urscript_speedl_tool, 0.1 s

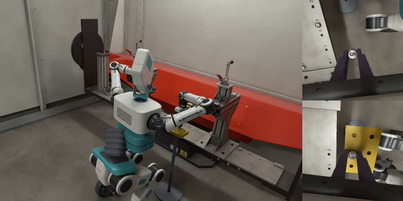R 291 884 1545, 0 100 0, -71 0 -70, 24. L 18 830 1733, 0 100 0, -69 1 -72, 23. Base. Camera 1043, 3 41 91, 100 -7 0

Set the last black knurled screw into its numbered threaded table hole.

speedl(in_tool([0.017, 0.012, -0.102, 0.00, 0.00, 0.00]), a=5) # right
rq_move(228) # right
speedl(in_tool([0.000, 0.000, 0.000, 0.00, 0.00, 0.00]), a=5) # left
rq_move(228) # left
set_base([0.000, 0.000, 0.00])
